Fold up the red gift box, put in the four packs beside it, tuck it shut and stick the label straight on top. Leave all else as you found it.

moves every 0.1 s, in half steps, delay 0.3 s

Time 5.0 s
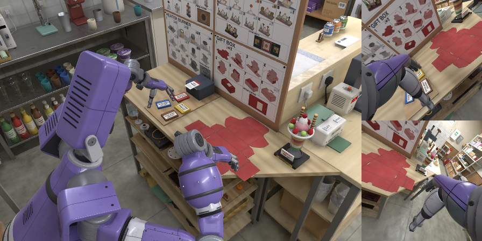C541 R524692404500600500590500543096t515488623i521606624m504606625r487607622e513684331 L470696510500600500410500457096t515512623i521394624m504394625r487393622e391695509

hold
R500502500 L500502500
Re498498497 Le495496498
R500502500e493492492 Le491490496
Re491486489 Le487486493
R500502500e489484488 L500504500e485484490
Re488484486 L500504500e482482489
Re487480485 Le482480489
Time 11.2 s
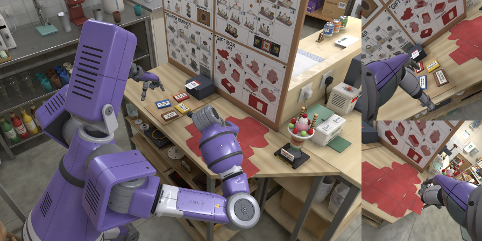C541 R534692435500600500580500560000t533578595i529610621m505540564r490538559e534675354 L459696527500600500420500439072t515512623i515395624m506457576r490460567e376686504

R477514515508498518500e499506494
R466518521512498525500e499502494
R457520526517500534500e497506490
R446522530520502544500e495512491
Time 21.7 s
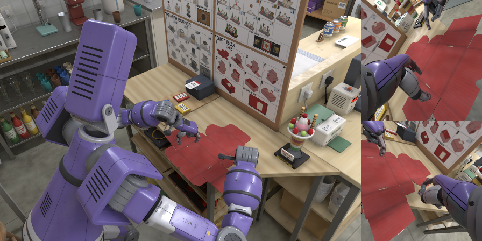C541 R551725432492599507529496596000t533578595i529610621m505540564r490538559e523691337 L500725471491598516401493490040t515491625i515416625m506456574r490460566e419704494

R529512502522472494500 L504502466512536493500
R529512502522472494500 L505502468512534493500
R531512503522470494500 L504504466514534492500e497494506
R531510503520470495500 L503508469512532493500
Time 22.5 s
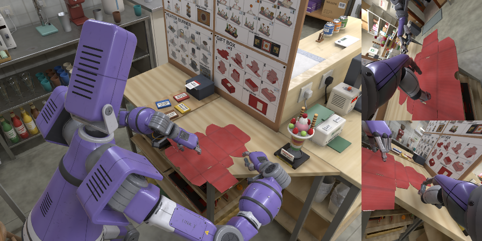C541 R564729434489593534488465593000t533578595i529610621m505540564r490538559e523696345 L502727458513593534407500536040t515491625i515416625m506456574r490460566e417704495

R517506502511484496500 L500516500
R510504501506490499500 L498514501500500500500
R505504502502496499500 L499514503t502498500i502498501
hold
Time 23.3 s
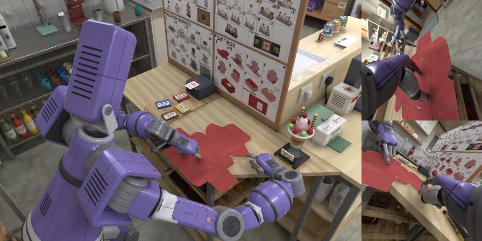C541 R569731435485589544471454584000t533578595i529610621m505540564r490538559e525695357 L502731457517592535408502540040t514492624i514417625m506456574r490460566e415705494

Li503497500
Lt504497500
L500516500503500496500
R499502503 L497516499511502487500
R500502504500498500500 L495518498518502479500t503496501
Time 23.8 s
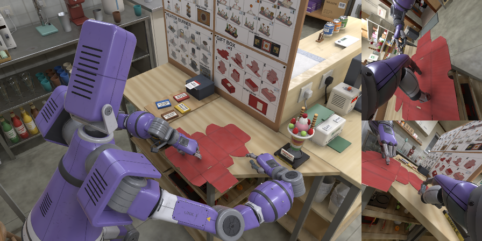C541 R569730435484588544471453584000t533578595i529610621m505540564r490538559e525695357 L502731457517592535408502539040t514491624i515416625m506456574r490460566e415705494

R500504504 L494520497519500473500t503496501i502496501
R500502504500498500500 L496520497518500474500t503495501
R500504504 L497520499519500476500
R494502517500498500500 L498520501519500476500
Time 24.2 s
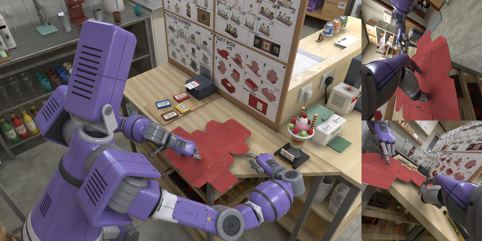C541 R569731436484588544470453583000t533578595i529610621m505540564r490538559e525695358 L502731456530585544409511540041t515492624i515416625m506456574r490460566e410709492

R479504537 L500520500517500477500t502494500i501504500m500500499r500500499
R468504553500498500500 L501518502514500483500t502486499i501513499m500500497r500500497
R462504558 L502516503508500491500t502477497i502522497
R466502554e495508512 L503514505504500495500t503475496i502524496m500500497r500500497
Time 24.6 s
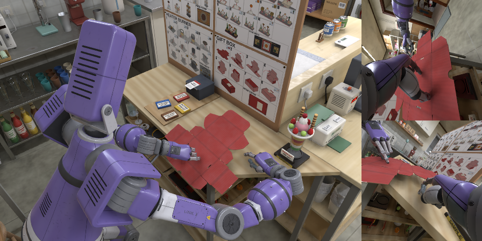C541 R566731439484588544469453583000t533578595i529610621m505540564r490538559e525695359 L501731456544571555412522542041t514492625i515416626m506456574r490460566e403713488

R471504546500498500500 L504514507t503488499i501511499m500500497r500500497
R477502536 Lt502502501i500498501m500500497r500500497
R484502525 Lt501510502i500491502m500500497r500500497
R493502516 Lt501512502i500489502m500500497r500499497
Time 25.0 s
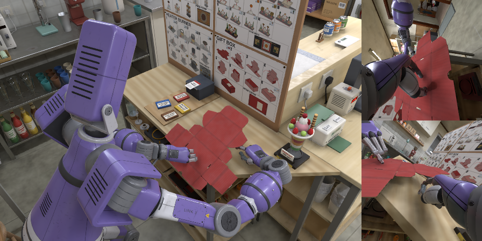C541 R559731450483589543468454583000t533578595i529610621m505540564r490538559e524697362 L502732455549566557414525544011t514471622i516434623m506456570r490460562e400714486

R498502508i500499500 Lt501512502i500488502m500500497
Lt502510501i500487502r500498499
Lt502509501i500486502m500500501r500499501
Lm500500503r500500503
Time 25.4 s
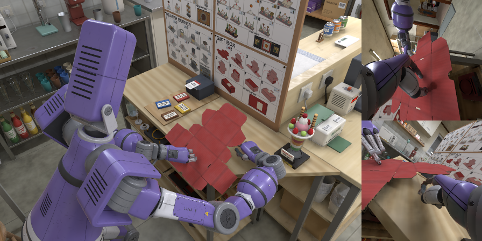C541 R556731454483588543468453582000t533578595i529610621m505540564r490538559e523698364 L501732455549566557414525544019t513479624i516433624m506456566r490459558e400714487

Lm500500504r500501503
Lt502505500i500486501m500500503r500501503
Lm500500503r500501502
Ri499501500 Lt502505500r500500502
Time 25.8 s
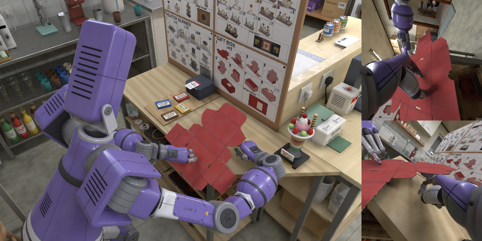C541 R556731454483588543468453582000t533578595i529609621m505540564r490538559e523698364 L501732455549566557414525544025t513484624i516431624m506456568r490459561e400714487

R503502501 Lm500500502r500500502
hold
R504502503
Ri501500500
Lm500500501
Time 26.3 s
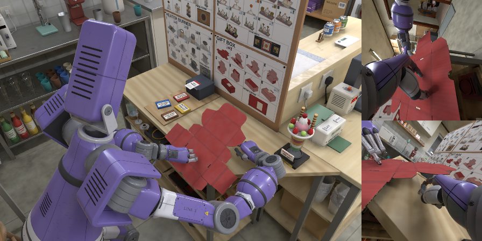C541 R556732454483589543468453582000t533578595i528610621m505540564r490538559e523698364 L501732455549566557414525544029t513485624i515427624m506456572r490459564e400714487

Lr500500501
R503496501500498500500 L508510509492498511500e517488514
R503492501500496500500 L509508511483498523500e532482521
R504488503500494500500 L510508513480498530500e538480522
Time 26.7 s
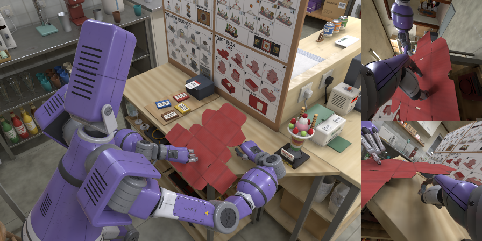C541 R557732454483588543468453582000t533578595i529610621m505540564r490538559e523698365 L501732455549566557414525544029t513485624i515427624m506457573r490459564e400714487

R504490503498494501500 L509508511481498531500
R505488504500494500500 L509508511481498531500
R505488504500494500500 L510510510479498532500
R504486503500494500500 L510510510481498531500i500491502
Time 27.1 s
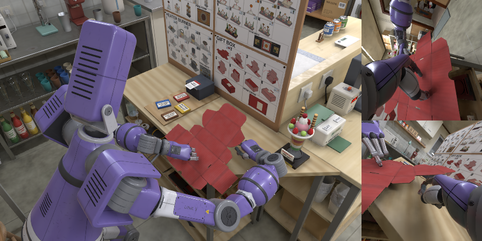C541 R557729454482588543465453581000t533578595i529610621m505540564r490538559e524697366 L501731456537579548411516542032t514488624i515426624m506457573r490459565e407710491

R501484502498492501500 L508512509484498529500t500502500i500489502m500500501r500500501
R486470496498482501500 L503514505500498516500i500486502
R469456490497470499500 L501516502519498501500i501484501m500500501
R457456485495466496500 L500518500530498492500i501483501
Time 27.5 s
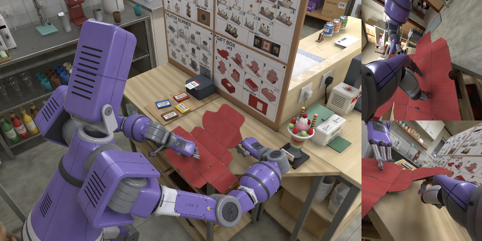C541 R557726454480589542461454579000t533578595i529610622m505540564r490538559e525694368 L502731456521591537409505541033t515489624i515426624m506457573r490459565e414706493

R452474484489466492500 L499520498532498491500i501483500
R453496485484470488500 L499520498532498491500t500501501i502487500
R454514487480476484500 L499518498529498491500
R457534485478486481500 L500516500527500491500t502501501e501508490
